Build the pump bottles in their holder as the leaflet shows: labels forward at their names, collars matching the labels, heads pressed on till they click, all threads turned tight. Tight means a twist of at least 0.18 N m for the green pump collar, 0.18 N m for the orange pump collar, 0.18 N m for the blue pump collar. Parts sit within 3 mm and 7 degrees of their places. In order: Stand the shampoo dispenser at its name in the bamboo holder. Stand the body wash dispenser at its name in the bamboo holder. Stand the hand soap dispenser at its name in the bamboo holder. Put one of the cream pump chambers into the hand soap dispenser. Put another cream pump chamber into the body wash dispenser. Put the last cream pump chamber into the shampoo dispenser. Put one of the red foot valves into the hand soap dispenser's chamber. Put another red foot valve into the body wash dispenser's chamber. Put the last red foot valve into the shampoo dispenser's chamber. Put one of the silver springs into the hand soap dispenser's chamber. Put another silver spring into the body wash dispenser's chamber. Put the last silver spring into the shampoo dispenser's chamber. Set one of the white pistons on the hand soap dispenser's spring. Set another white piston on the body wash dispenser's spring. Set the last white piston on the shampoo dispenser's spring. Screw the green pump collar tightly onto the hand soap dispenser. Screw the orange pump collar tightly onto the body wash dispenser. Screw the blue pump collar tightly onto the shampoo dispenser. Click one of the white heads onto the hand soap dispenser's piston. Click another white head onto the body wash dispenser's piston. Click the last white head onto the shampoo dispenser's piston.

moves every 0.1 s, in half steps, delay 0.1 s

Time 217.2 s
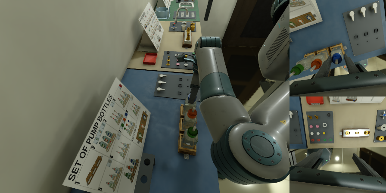C550 R606603507500600500538500592128e685511526 L549636352500600500529500596052e543576267

L501498498501372502500e500494500
L501500498500372500500
L501500498502372499500
L502500499502372499500
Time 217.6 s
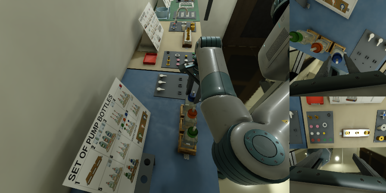C550 R606603507500600500538500592128e685511526 L549636351500600500444500583052e543575267

Re495500497 L502498499501372502500e500498500
L501498498500372500500
L501498498500372500500
L501498498500372500500e499494498
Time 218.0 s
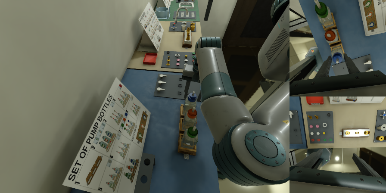C550 R606603507500600500538500592128e685511525 L549636351500600500404500529052e543575267

L501498498500372500500
L501498498501372502500
L501500498500372500500
L501500498500372500500
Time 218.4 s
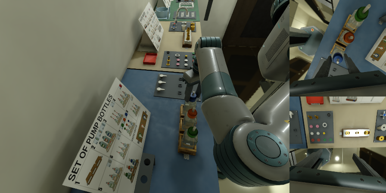C550 R606603507500600500538500592128e685511525 L548636351500600500412500453052e544574266

L501500498500372500500e498496501
L501498498501372502500
L502498499501372502500
L504498499500372500500
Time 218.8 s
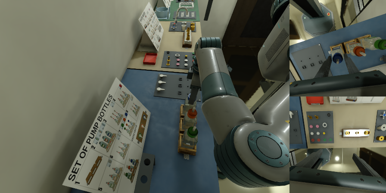C550 R606603507500600500538500592128e685511525 L548636351500600500471500404052e544574266

L501498498500372500500e497498503
L501498498500372500500
L501498498500378500500
L501500498500416500500
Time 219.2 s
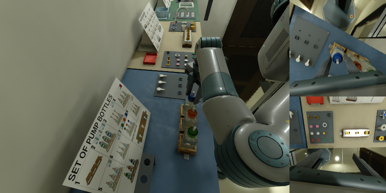C550 R606603507500600500538500592128e685511525 L548636351500600500547500412052e544574266

L502500499500458500500
hold
L502498499
hold
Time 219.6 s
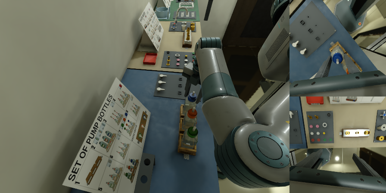C550 R606603507500600500538500592128e685511525 L548636351500600500570500428052e544574266

L501498498500500500460
L502498499500500500460
L502498499500500500460
L502498499500500500490
L502498499500500500490
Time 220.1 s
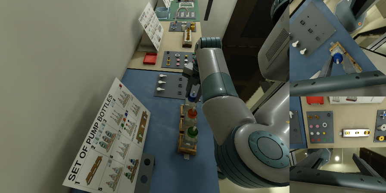C550 R606603507500600500538500592128e685511525 L548636351500600500570500428039e544574266

L502498499500500500490
L502498499500506500500
L502498499500544500500e498496501
L502500499500586500500
L504500499500614500500
L504500499500624500500e498502501
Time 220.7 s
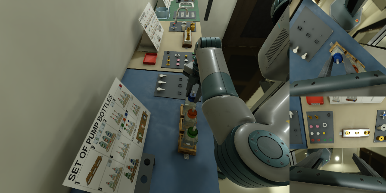C550 R606603507500600500538500592128e685510525 L548636351500600500552500414039e544574266

L503500497500628500500
L501500498500628500500
L501500498500628500500e500500500
L502500499499628498500
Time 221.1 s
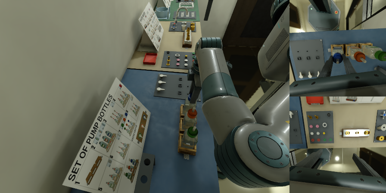C550 R606603507500600500538500592128e685511525 L548636351499600500468500405039e544574266

L502500499499628498500
L504500499498628501500
L503500497500628500500e499500504
L503500497500628500500
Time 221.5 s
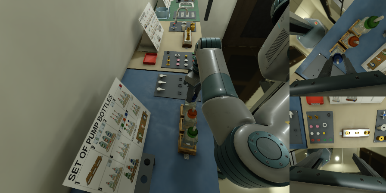C550 R606603507500600500538500592128e685511525 L548637351500600500415500447039e544575266

L501500498499628498500
L501500498498628501500
L501500498498628501500e496498507
L501500498498628501500
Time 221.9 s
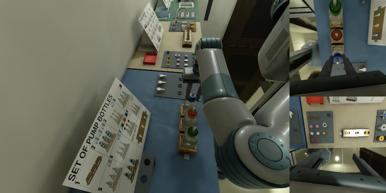C550 R606603507500600500538500592128e685511525 L548637351500600501405499532039e544575266

L501500498498628501500
L501500498498628501500
L501500498498630501500
L501500498498630501500e497500503
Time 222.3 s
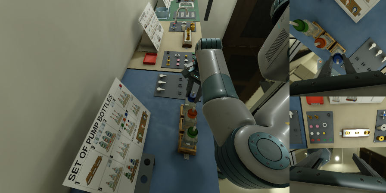C550 R606603507500600500538500592128e685511525 L548637351500600501447499585039e544575266

L501500498498628501500
L501500498498628501500
L501500498498628501500
L501500498498620501500e497500503
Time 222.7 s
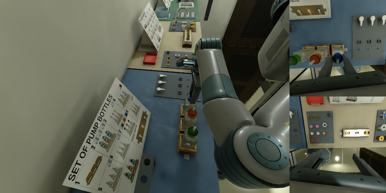C550 R606603507500600500538500592128e685511525 L549637351500600501532499595039e544576266

L501500498498584501500
L501500498500544500500
hold
hold
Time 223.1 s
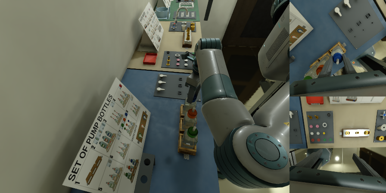C550 R606603507500600500538500592128e685510525 L548637351500600500571500571039e544575266

hold
L502498499498500501513
hold
hold
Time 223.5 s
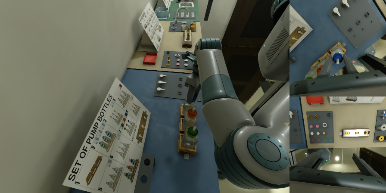C550 R606603507500600500538500592128e685510525 L548637350500600500572500570052e544575266

hold
L502498499500492500500
L502500499501456502500
L502500499501414502500
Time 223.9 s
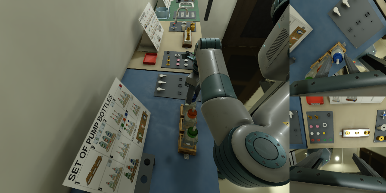C550 R606603507500600500538500592128e685510525 L548637351500600500570500572052e544575266

L502500499500386500500
L502498499502376499500e501496498
L502498499502372499500
L501498498501372502500
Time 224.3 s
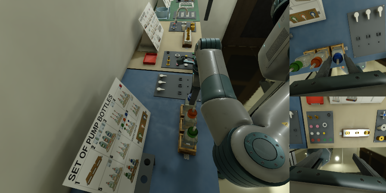C550 R606603507500600500538500592128e685510525 L548637351500600500519500598052e544576266

L501498498500372500500
L502498499500372500500e498494501
L502498499500372500500
L502498499500372500500
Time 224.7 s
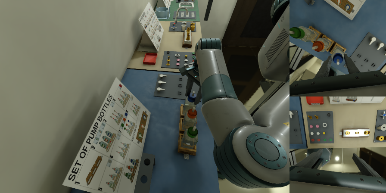C550 R606603507500600500538500592128e685511525 L548637351500600500436500577052e544575266

L502498499500372500500
L502500499501372502500
L502498499501372502500e499498498
L502498499501372502500
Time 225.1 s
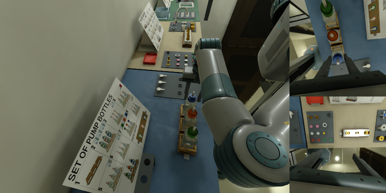C550 R606603507500600500538500592128e685511525 L548637351500600500400500509052e544575266

L502498499500372500500
L502500499500372500500e498496501
L500498500500372500500
L500498500501372502500
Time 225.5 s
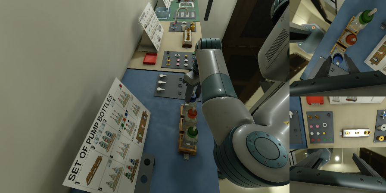C550 R606603507500600500538500592128e685511525 L548637351500600500423500436052e544574266

L501498498500372500500
L503500497500372500500e500498500
L501498498500372500500
L502498499501372502500
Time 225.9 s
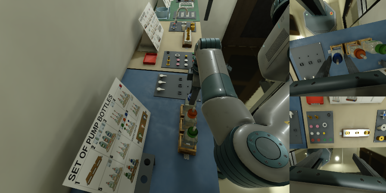C550 R606603507500600500538500592128e685511525 L548637350500600500491500400052e544574266

L502498499501372502500
L502500499500380500500e497496503
L502500499500416500500
L502498499500456500500
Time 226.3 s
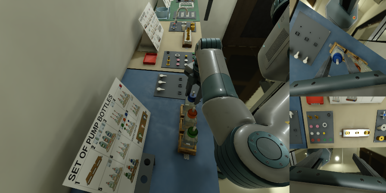C550 R606603507500600500538500592128e685511525 L548637351500600500555500417052e544574266

hold
hold
hold
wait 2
L502498499500500500460
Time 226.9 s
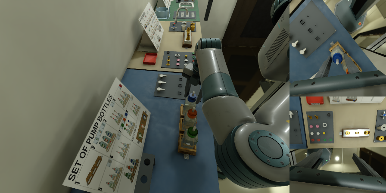C550 R606603507500600500538500592128e685511525 L548637351500600500570500429052e544574266

L502498499500500500460
L502498499500500500460
hold
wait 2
L502498499500524500500
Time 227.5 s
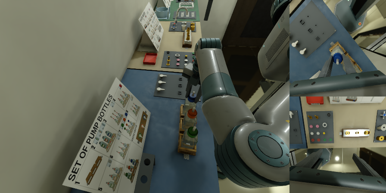C550 R606603507500600500538500592128e685511525 L548637351500600500570500429039e544573266

L502498499500566500500
L502500499500602500500
L502500499500622500500
L501500498500626500500e500500500
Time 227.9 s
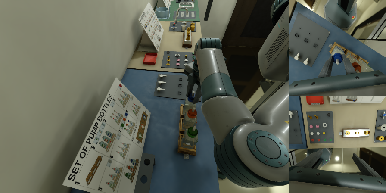C550 R606603507500600500538500592128e685511525 L548637351500600500526500404039e544574266

L501500498500628500500
L503500497500628500500
L504500499500628500500
L504500499500628500500e499498502
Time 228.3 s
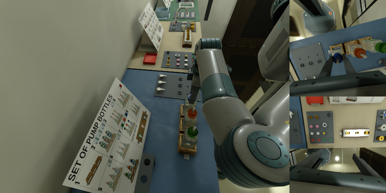C550 R606603507500600500538500592128e685511525 L548637351499600500459500409039e544574266

L501500498499628498500
L501500498499628498500
L501500498499628498500
L503500497498628501500
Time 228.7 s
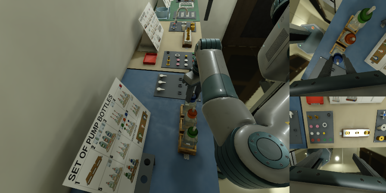C550 R606603507500600500538500592128e685511525 L548637351500600501407500464039e544575266

L503500497498628501500e497498503
L503500497498628501500
L501498498498628499500
L501498498498628499500
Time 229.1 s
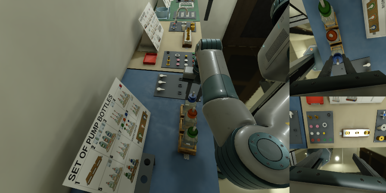C550 R606603507500600500538500592128e685511525 L548637351500600501413499549039e544575265

L501498498498630501500e497500505
L501498498498630501500
L501498498498628501500
L501500498498628501500
